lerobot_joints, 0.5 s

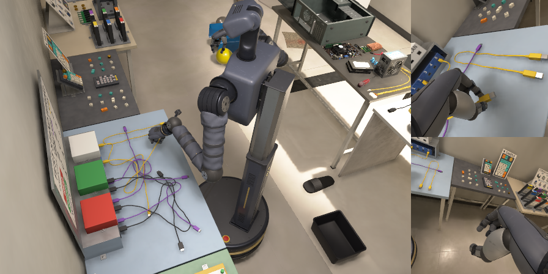R joints -16 50 40 121 84 -90 -12, 367 -398 294, -9 18 -98, 90 43 0, 16, tips 15 25 125, 15 69 126, 7 43 74, -10 40 66, -22 39 60. L joints -15 16 -21 118 -11 -67 42, 397 170 43, 2 -7 -100, -98 -21 0, 0, tips 15 -36 124, 16 -58 127, 7 -44 64, -10 -41 57, -22 -41 52. Torso joints 822. Base. Camera -358 1142 1423, 30 -60 -74, -87 -49 5
{"right_j1.pos": -16.1, "right_j2.pos": 50.1, "right_j3.pos": 39.7, "right_j4.pos": 121.0, "right_j5.pos": 84.1, "right_j6.pos": -90.4, "right_j7.pos": -12.2, "right_grip.pos": 17, "right_thumb_x.pos": 14.7, "right_thumb_y.pos": 24.9, "right_thumb_z.pos": 124.6, "right_index_x.pos": 15.1, "right_index_y.pos": 68.8, "right_index_z.pos": 125.5, "right_middle_x.pos": 6.6, "right_middle_y.pos": 43.0, "right_middle_z.pos": 73.6, "right_ring_x.pos": -9.8, "right_ring_y.pos": 40.4, "right_ring_z.pos": 65.8, "right_little_x.pos": -21.6, "right_little_y.pos": 39.4, "right_little_z.pos": 59.8, "left_j1.pos": -14.6, "left_j2.pos": 15.8, "left_j3.pos": -20.6, "left_j4.pos": 118.4, "left_j5.pos": -11.2, "left_j6.pos": -67.2, "left_j7.pos": 41.7, "left_grip.pos": 0, "left_thumb_x.pos": 15.0, "left_thumb_y.pos": -36.2, "left_thumb_z.pos": 124.2, "left_index_x.pos": 16.0, "left_index_y.pos": -58.2, "left_index_z.pos": 126.6, "left_middle_x.pos": 6.8, "left_middle_y.pos": -43.6, "left_middle_z.pos": 64.3, "left_ring_x.pos": -9.6, "left_ring_y.pos": -41.0, "left_ring_z.pos": 57.4, "left_little_x.pos": -21.5, "left_little_y.pos": -41.0, "left_little_z.pos": 52.1, "t1.pos": 821.6, "forward.pos": 0.0, "left.pos": 0.0, "turn_left.pos": 0.0}

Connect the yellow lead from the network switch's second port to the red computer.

{"right_j1.pos": -16.1, "right_j2.pos": 50.1, "right_j3.pos": 39.9, "right_j4.pos": 121.0, "right_j5.pos": 84.1, "right_j6.pos": -90.4, "right_j7.pos": -12.2, "right_grip.pos": 16, "right_thumb_x.pos": 14.8, "right_thumb_y.pos": 25.4, "right_thumb_z.pos": 124.2, "right_index_x.pos": 14.9, "right_index_y.pos": 69.0, "right_index_z.pos": 125.5, "right_middle_x.pos": 6.6, "right_middle_y.pos": 43.2, "right_middle_z.pos": 73.8, "right_ring_x.pos": -9.9, "right_ring_y.pos": 40.4, "right_ring_z.pos": 65.7, "right_little_x.pos": -21.3, "right_little_y.pos": 39.2, "right_little_z.pos": 59.3, "left_j1.pos": -15.8, "left_j2.pos": 15.3, "left_j3.pos": -18.6, "left_j4.pos": 122.8, "left_j5.pos": -12.0, "left_j6.pos": -71.4, "left_j7.pos": 42.7, "left_grip.pos": 0, "left_thumb_x.pos": 18.6, "left_thumb_y.pos": -62.7, "left_thumb_z.pos": 112.7, "left_index_x.pos": 21.7, "left_index_y.pos": -28.3, "left_index_z.pos": 112.1, "left_middle_x.pos": 6.8, "left_middle_y.pos": -44.0, "left_middle_z.pos": 63.5, "left_ring_x.pos": -10.6, "left_ring_y.pos": -42.9, "left_ring_z.pos": 55.7, "left_little_x.pos": -21.6, "left_little_y.pos": -42.0, "left_little_z.pos": 50.9, "t1.pos": 821.7, "forward.pos": 0.1, "left.pos": 0.0, "turn_left.pos": 0.0}
